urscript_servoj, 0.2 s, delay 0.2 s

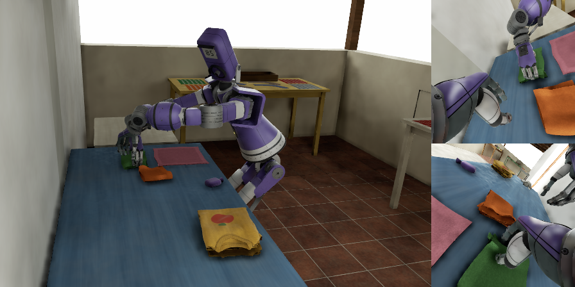R joints 97 21 -74 74 93 -62 -46, 548 34 818, 1 1 -100, 0 100 1, 22, tips 15 31 124, 21 67 125, 4 68 125, -13 68 122. L joints 129 52 -102 79 119 -55 -40, 602 224 942, 0 1 -100, -53 85 1, 30, tips 15 -24 124, 21 -69 126, 4 -70 126, -12 -70 122. Torso joints 372. Base. Camera 697 1872 1560, -27 -91 -32, -96 27 5
servoj([1.6961, 0.3592, -1.2923, 1.2899, 1.6188, -1.0908, -0.8079]) # right
rq_move(198) # right
set_thumb([0.015, 0.031, 0.124]) # right
set_index([0.021, 0.067, 0.125]) # right
set_middle([0.004, 0.068, 0.125]) # right
set_ring([-0.013, 0.068, 0.122]) # right
servoj([2.2480, 0.9045, -1.7841, 1.3758, 2.0719, -0.9672, -0.6976]) # left
rq_move(175) # left
set_thumb([0.015, -0.024, 0.124]) # left
set_index([0.021, -0.069, 0.126]) # left
set_middle([0.004, -0.070, 0.126]) # left
set_ring([-0.012, -0.070, 0.122]) # left
set_torso([0.372])
set_base([0.000, 0.000, 0.0000])

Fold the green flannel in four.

servoj([1.6896, 0.3686, -1.2949, 1.2879, 1.6176, -1.0968, -0.8177]) # right
rq_move(255) # right
set_thumb([0.018, 0.058, 0.113]) # right
set_index([0.020, 0.050, 0.120]) # right
set_middle([0.004, 0.060, 0.122]) # right
set_ring([-0.013, 0.062, 0.122]) # right
servoj([2.2476, 0.9032, -1.7835, 1.3729, 2.0730, -0.9684, -0.6990]) # left
